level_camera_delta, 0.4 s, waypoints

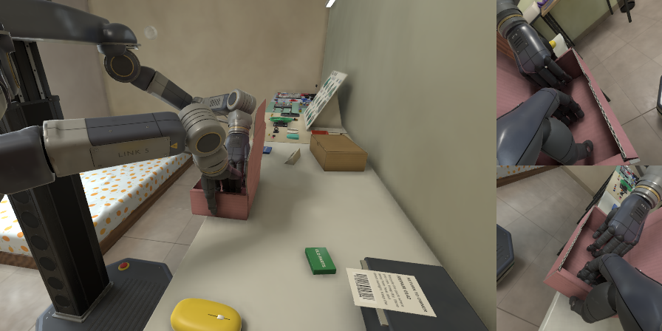R -73 324 503, -2 100 -7, 20 7 98, 18, tips 16 36 123, 21 68 125, 4 70 124, -12 69 121, -27 70 109. L -46 330 648, 0 100 3, 11 -3 99, 39, tips 15 -19 124, 21 -73 125, 4 -74 125, -12 -75 121, -28 -77 109. Base. Camera 1149, 0 39 92, 100 -1 0

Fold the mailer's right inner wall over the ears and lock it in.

R501499499522500496482t502524489i500483495m500495499r500495499l500499500 L499508502503501500502t500500500i501497500m501500501r500499500l500500500
